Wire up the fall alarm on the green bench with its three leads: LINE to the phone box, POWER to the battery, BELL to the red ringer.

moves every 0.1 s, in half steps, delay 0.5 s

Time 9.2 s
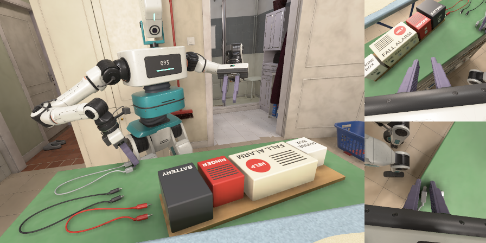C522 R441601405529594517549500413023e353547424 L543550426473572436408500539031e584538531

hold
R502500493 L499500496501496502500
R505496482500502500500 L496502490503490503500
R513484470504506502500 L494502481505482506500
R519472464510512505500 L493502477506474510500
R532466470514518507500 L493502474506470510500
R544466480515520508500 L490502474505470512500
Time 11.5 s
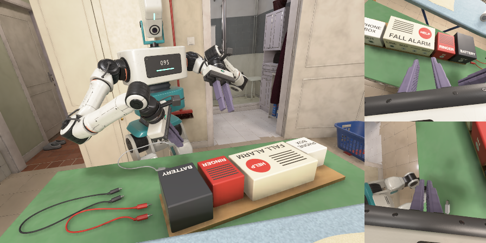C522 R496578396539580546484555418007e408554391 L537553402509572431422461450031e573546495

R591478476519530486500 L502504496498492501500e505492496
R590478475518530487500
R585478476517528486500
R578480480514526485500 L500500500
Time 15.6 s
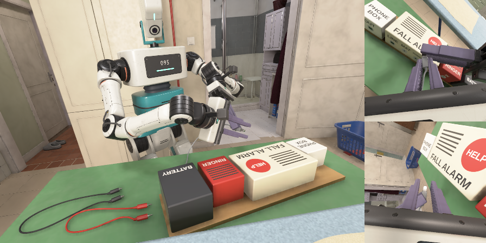C522 R548565384578548541465587464028e435556395 L541565389522568430445449433015e567551491

R425498496471482509500 L591538532513526478500
R416506510471482507500 L594538532513528478500
R411510517471482507500e434514497 L596538531513528478500
R411510519470482505500 L596538531513528478500
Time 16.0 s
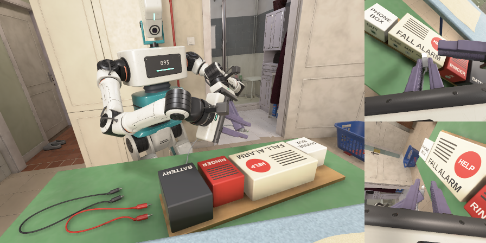C522 R544561376576552540465584458028e436551391 L546567390521569431440454435015e570550495

R412510518470482502500 L593538528513528478500
R412510518472480501500 L581542520513526478500
R412508518472480501500 L562548507511524480500
R424506516475482498500 L540546497510518484500
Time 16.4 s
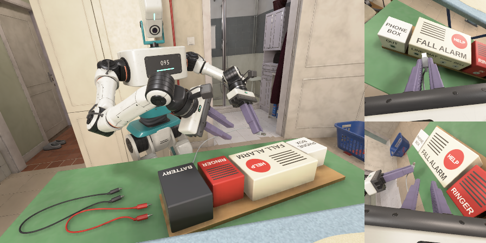C522 R528560374567564536467570437028e426548387 L566575397519572433422470445015e578547510

R442506513480486499500 L518534493506512489500
R463504509489492499500 L506520492503508492500
R486500505496496498500 L503508497
R498500501 L500502500500500500500
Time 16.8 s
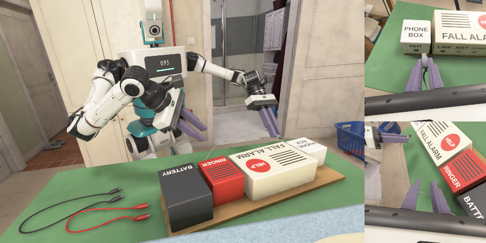C522 R506563378561574527477550416028e404550388 L588586403517576437407491464015e582542520

hold
hold
R473502505492494497500 L502496487
R444504512481488493500 L506496476499498498500
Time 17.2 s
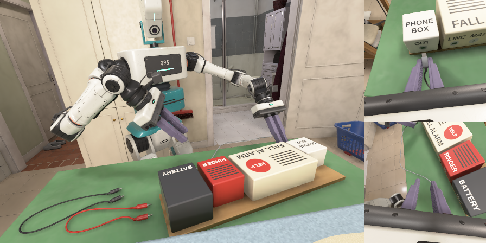C522 R495564380560577522485538409028e394550390 L592592402518577439404500472015e581543518

R422504515475484490500e404492542 L504496478
R415506515474482488500e391482555 L507498483
R421506516474484488500e390458559 L507500486
R432504517477484491500e415478561 L504498486
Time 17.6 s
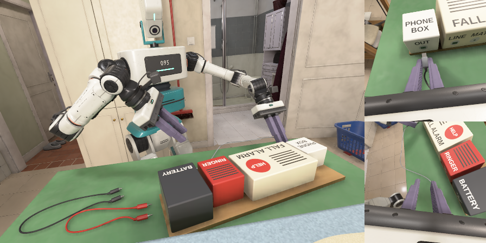C522 R495564381560577522485538409028e394550390 L592592402518577439404500472015e581543518

R438504517479484491500e452522566 L504498483
R440506513481486493500e470546572 L506498479
R448506508485490495500e482540558 L506498479
R474506504 L505500482
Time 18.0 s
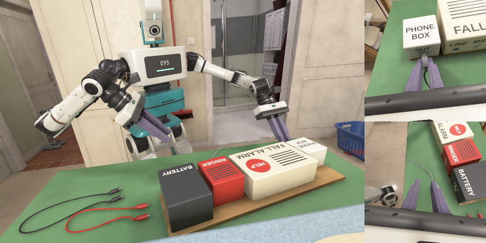C522 R477565384565575514500519402028e368544403 L593592397519577439404500471015e581543513

R493504501 L502498490
R500502497501500502500 L500498500
L498498504
R500500500 L498498504
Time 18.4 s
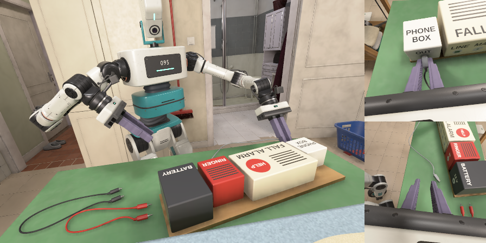C522 R465565387568572510510503401028e360549414 L594592396518578440404500471015e580543511

hold
hold
hold
hold
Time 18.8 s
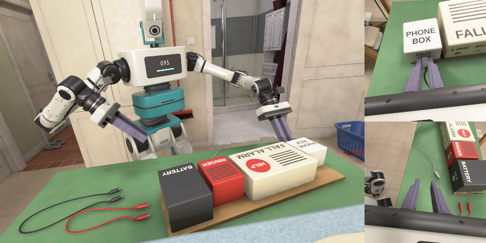C522 R461566387569572509512501401028e359552418 L594592395519577439404500471015e580543511

hold
R498500501
hold
hold
L500500500
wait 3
R501500502500500500503 L500500500500500500515
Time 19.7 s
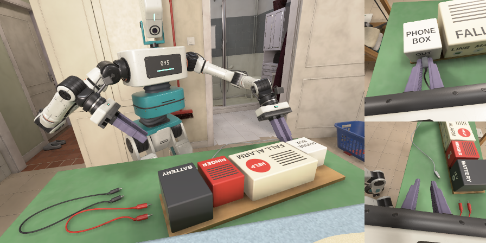C522 R461566387569572509512501401028e359552418 L594592395519577439404500471015e580543512

R504504499498496501500
R510510494498490504500 L498498501
R521518484497482505500 L498492504
R530526479495476510500 L498482510500500500505
R533534474495474512500e543480436 L493468514498504501500
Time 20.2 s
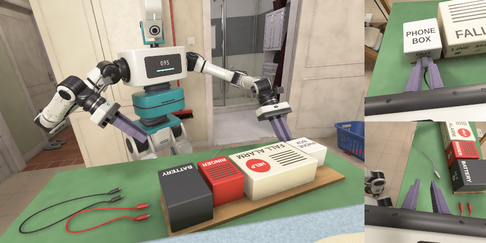C522 R461566388569572509512501401028e359552418 L594592395519577439404500471015e580543511

R535536470494472511500e568516444 L486454515498512501500
R538536470494470511500 L471446515497520500500
R538536470492470512500 L452444515497526500500
R538536470492470512500 L434444510494532500500
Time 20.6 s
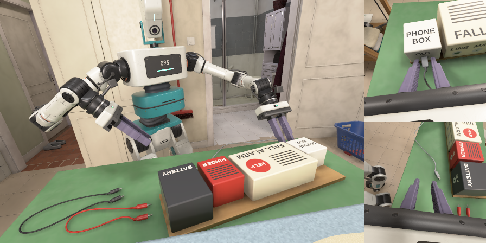C522 R466570385563576516525500403031e362545409 L593590396519577439404500471032e581543512

R538536470493470514500 L421446500494534500500
R534532473495472512500 L421454497496532501500
R529528475495476510500 L431460497496528501500
R520520483494484505500 L451470498497520500500
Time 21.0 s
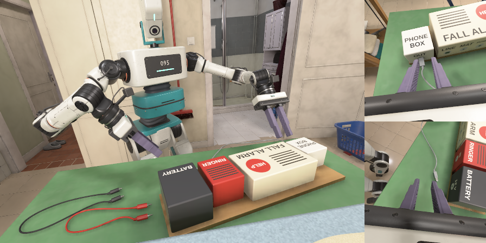C522 R474578378551582526547499412031e379549397 L587578399510575435401500484032e583539518

R511510491495492504500 L470482499498512501500
R505504496 L486492499
R502502499 L496498498500502500500
hold
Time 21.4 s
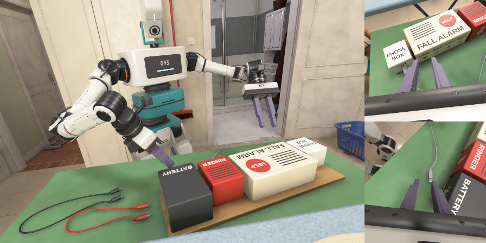C522 R481585372537587533565501424031e397550390 L570568399494572431400500508032e584536518

hold
hold
hold
R500500497
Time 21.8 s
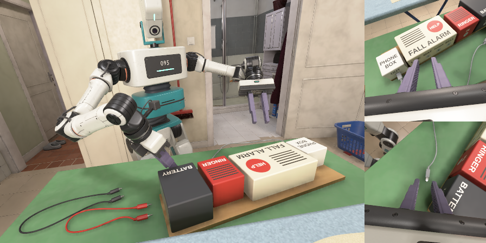C522 R483587371534588532568501427031e400550389 L566565399491572431401500514032e584536517

hold
R502500499500498500500
hold
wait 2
R507522505500502500487
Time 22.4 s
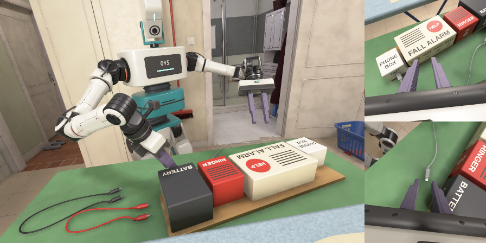C522 R483587370534588532568501426031e400550389 L566565399490572431401500514032e584536517

R514544507499504498500
R515554508
R512550508500502500500
R508540506
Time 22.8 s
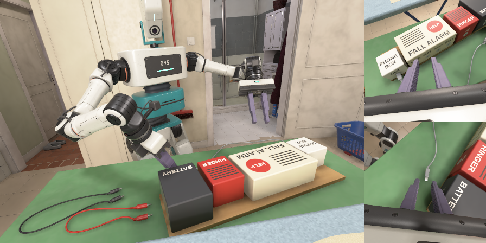C522 R483587370534588533568501427031e401550389 L566565399490572431401500514032e584536517

R505526503
hold
R500504500
R500502500500500500482
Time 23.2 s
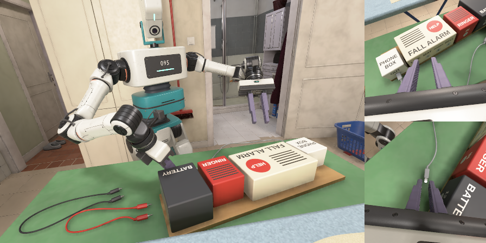C522 R486597372535588532567500426018e401554391 L566565399490572431401500514032e584536517

hold
hold
hold
hold
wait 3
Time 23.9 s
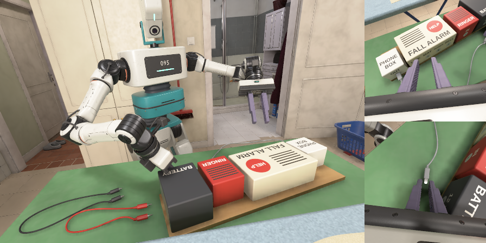C522 R487601373535588532567500426017e401555392 L566565399490572431401500514032e584536517

R498496501 L496498501501502504500
R501486502499500498500 L492494499504502510500
R504466502496496495500 L484488500509504516500
R508452501494494490500 L476484500513508524500
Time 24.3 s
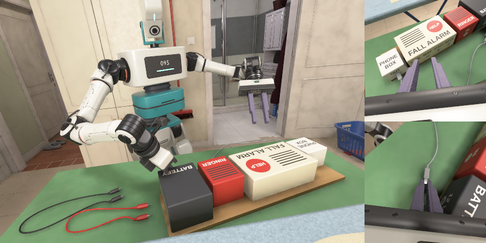C522 R487601373535588532567500426007e401555392 L566565399490572431401500514032e584536517

R522448504493490482500e497498500 L473482500515510529500
R538450510489486478500e505504503 L469480501516510531500
R556456515486486475500 L469478501515508532500
R570460519486484472500 L469480501515508532500
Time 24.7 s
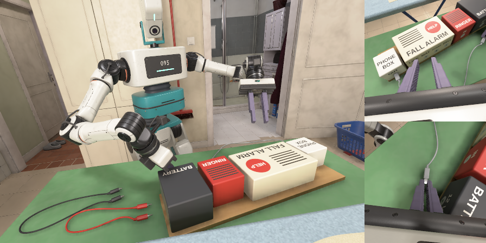C522 R487597373536588531568498426007e401554391 L564564399484573434402492516032e584535515

R577464521486484472500 L469486498515510529500
R577464521486486472500 L470492497515510529500
R576464524486484472500 L470502497516510531500
R576464524485484473500 L469508495516508531500
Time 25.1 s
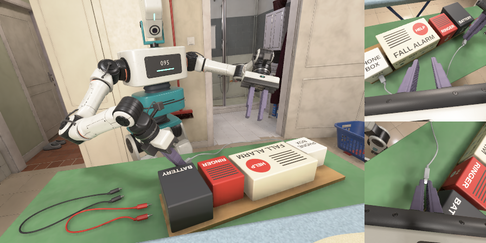C522 R493587374545585528572484433007e401554391 L558560399464574443407470520032e583534510

R578466522485486473500 L472512495514508528500
R574466523488486474500 L476512497511508525500
R567468522487486476500e539514508 L482508497507504518500
R557472517489488478500 L490504498505502509500
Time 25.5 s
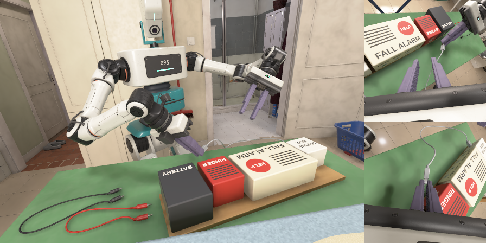C522 R510579379559576526574462444007e406556392 L552557399443569455418446521032e581533501

R540480513491492484500 L496502498504502505500
R522488507495496491500
R510494502499498496500
R503498500
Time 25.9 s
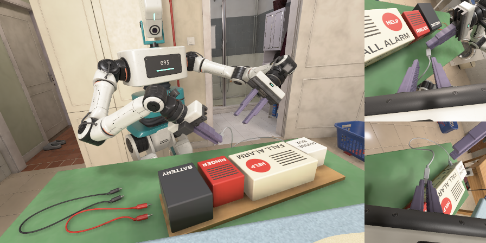C522 R528571385571565526569440460007e417559393 L545560397426558466434428520032e576535492

hold
hold
hold
hold
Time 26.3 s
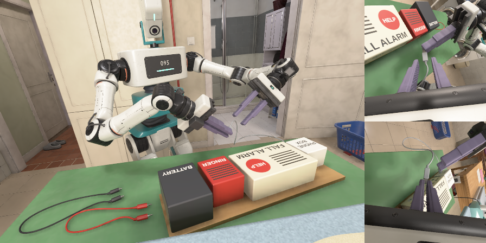C522 R534567387575560526566433466007e420560394 L545560397425557467435426519032e575535490

L490508495
L479516491
L471522488499500498500
L467524486
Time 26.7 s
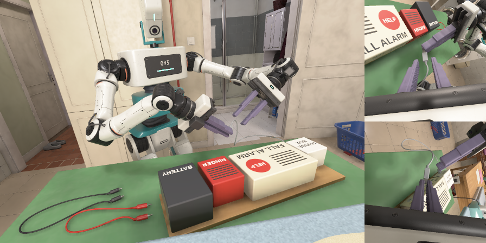C522 R534567387575560526566433466007e421560394 L545560397425557467435426519032e575535490

L471520488
L482514492
L492508497
hold
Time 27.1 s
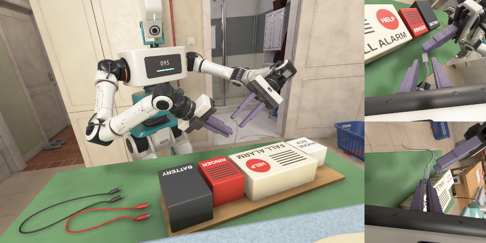C522 R534567387575560526566433466007e421560394 L542562396425558467435426519032e574536490

hold
L500500500500500500468
hold
hold
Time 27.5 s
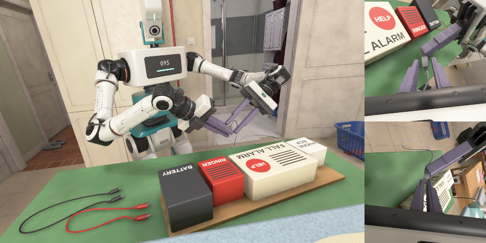C522 R534567387575560526566433466007e421560394 L536566394425558467435427519032e572539489

hold
hold
hold
hold
hold
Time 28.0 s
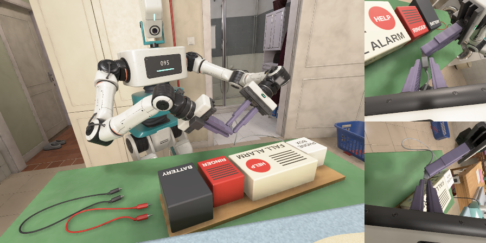C522 R534567387575560526566433466007e421560394 L536566394425558467435427519015e572539489

R500500500500500500521
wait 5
R497496500
R489490499
R476480497 L503502500499500498500
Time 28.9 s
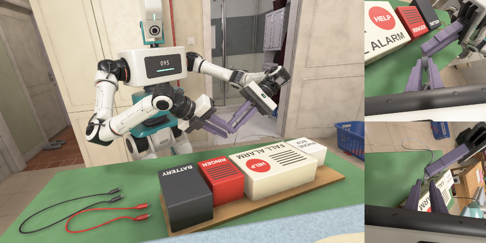C522 R534567387575560526566433466028e421560394 L536566394425558467435427519015e572539489

R461468494503504503500 L510506502499496496500
R441464490508508506500 L521514503498490489500
R427470486512510508500 L532522506497486479500
R415486481514512509500 L539524506496482474500
R407502478513514512500e429496506 L545526506495480473500
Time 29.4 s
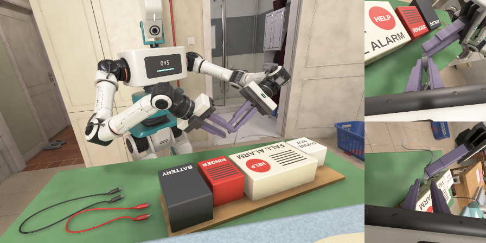C522 R533566387575560526566433466028e419559393 L536566394426558467435427520015e572539489

R402512476515516511500e425496515 L548530509495478473500
R401518475515516511500e419492517 L548530509493478471500
R400520476516514512500e421486519 L548528509495478470500
R398520475516514512500e423482522 L549528508496478471500
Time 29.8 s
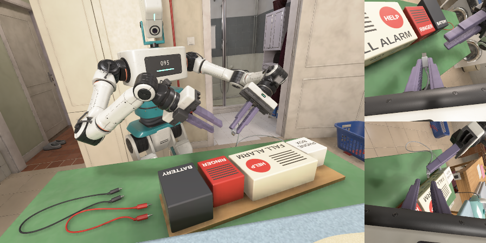C522 R521559385575562525566437458028e411557391 L541569394434564461427434516015e575539494

R400518473516516512500 L550528509496478471500
R401520475515516514500 L549528510495478470500
R400520473513516512500 L546528507495478470500
R398520475515516511500 L541530501496480471500
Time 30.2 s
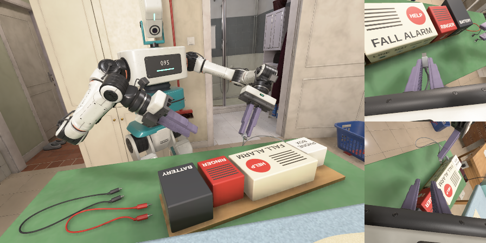C522 R500561379572565523565448444028e393555394 L551576396456574449412452505015e580539504

R398520475516514512500e448474529 L533530495496480471500
R400518473516514512500e460480527 L525532489495480473500
R412516478513514512500e467484523 L516528488496484477500
R432514485509510511500 L508518491498490486500
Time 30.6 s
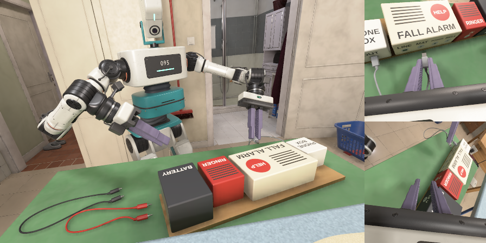C522 R474566373568570522560463430028e372548401 L563583398487579441404476488015e582539513

R457510490505506506500 L505510493499494493500
R482504495503502503500
hold
hold
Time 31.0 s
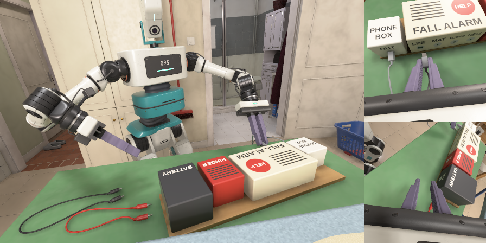C522 R454569367566572522555475420028e364544406 L570589397510578438403493476015e581541512

R479506494503504503500 L504500489499500498500
R454510487508508506500 L509502477
R435514483512510508500 L507500475
R423514482511512509500 L504498480
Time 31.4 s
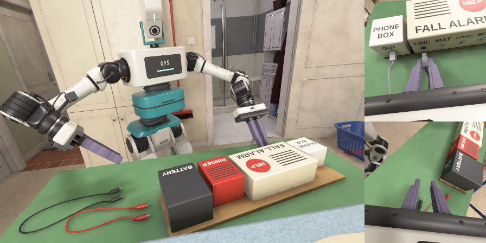C522 R444571365564574522551481416028e360543409 L571592396519576438404500471015e580543510

R418514482512514511500 L504498483
R420516482512514511500 L505500482
R435514483511510509500 L507500478
R454510487508506506500e492478499 L507500478497500500500
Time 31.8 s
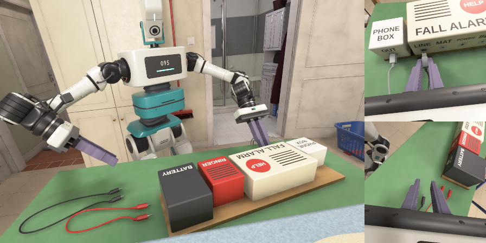C522 R437572363562575523548486414028e359542410 L572592393519576438404500471015e579544507

R477506491504504505500 L507502481
hold
L502502496
L498502504
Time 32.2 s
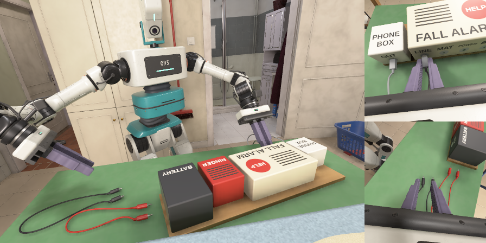C522 R420575359559577523540497408028e356540412 L573592390519576438404501471015e578543504

L500500506
L498500504
hold
hold
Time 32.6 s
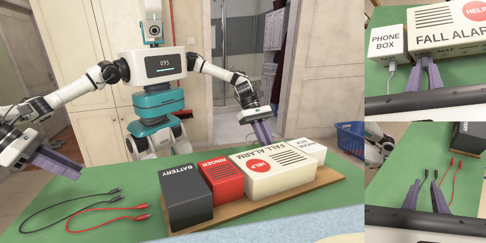C522 R415576358558578524538500407028e355538412 L573592389519576438404500471015e578543503

L500500500
hold
hold
hold
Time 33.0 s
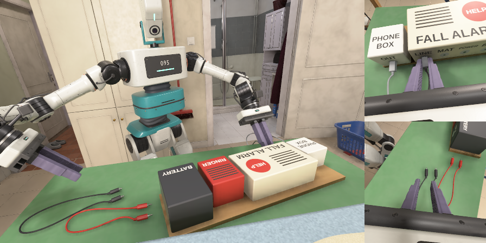C522 R415576357558578524538500407028e355538412 L573592389520575437404500471015e578544504

R506510500500498500503 L501500502500500500515
R511520501500496500500 L500498503
R518532503500492500500 L500492506
R523538502498490501500 L498484510500502500509
R521534500498492501500 L496470514500506500500
R516524500500496500500 L496454520500510500500
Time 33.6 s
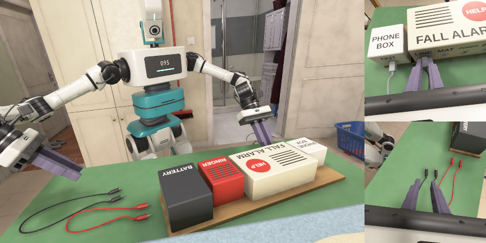C522 R415576357558578524538500407028e355538412 L573592389519575437404500471015e578544504

R507514499500498500500 L504444531497518500500
L511442543496526501500
L522444553496532501500
L532448555497534500500
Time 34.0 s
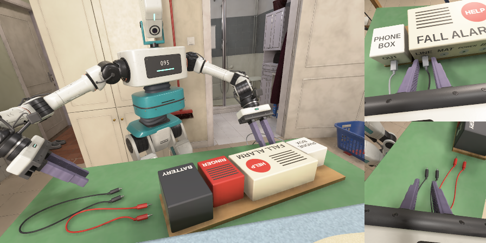C522 R420584358556578527544500410031e357538409 L573589390519575437404500472032e579542506

L535452552497532500500
L531458547497528500500
L520470533497520500500
L513484518498512501500
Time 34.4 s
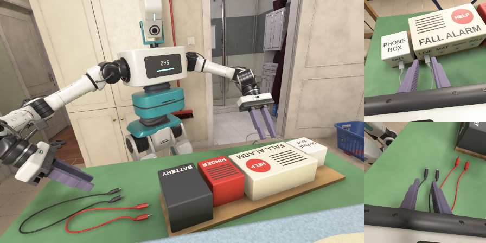C522 R421586358555578528545501411031e358538409 L574577398508574433401500487032e584535519

R500500500 L507494508
L503498503500502500500
L500500500
hold
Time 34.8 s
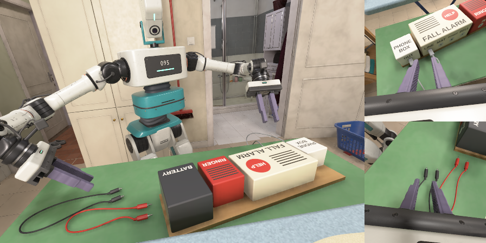C522 R421586358555578528545500411031e358538409 L581567410494572431400501510032e586530531

hold
hold
hold
L500502500
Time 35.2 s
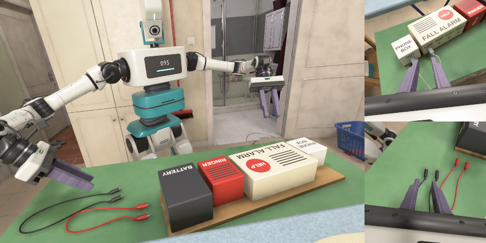C522 R421586358555578528545500411031e358538409 L582565411491572431401500514032e587529532

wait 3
R515510508500500500492
R532524515498498501500
R545534522
R551538525
